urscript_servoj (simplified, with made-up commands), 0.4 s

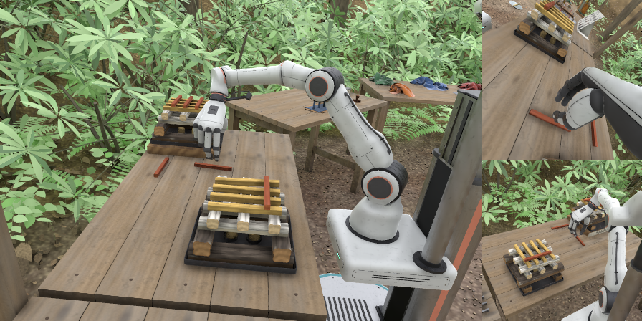R joints 32 37 65 -4 114 -152, 615 -216 75, -1 0 -100, 18 98 0, 23, tips 21 44 176, 33 89 178, 9 89 178, -14 57 94, -30 55 84. Torso joints 339. Base. Camera 493 952 600, 2 -91 -42, -100 -5 6
servoj([0.5639, 0.6497, 1.1361, -0.0672, 1.9885, -2.6562])
rq_move(211)
set_thumb([0.021, 0.044, 0.176])
set_index([0.033, 0.089, 0.178])
set_middle([0.009, 0.089, 0.178])
set_ring([-0.014, 0.057, 0.094])
set_little([-0.030, 0.055, 0.084])
set_torso([0.339])
set_base([0.000, 0.000, 0.0000])

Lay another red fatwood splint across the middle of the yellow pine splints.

servoj([0.5750, 0.7528, 1.0135, -0.1391, 2.0677, -2.7552])
set_little([-0.030, 0.056, 0.084])
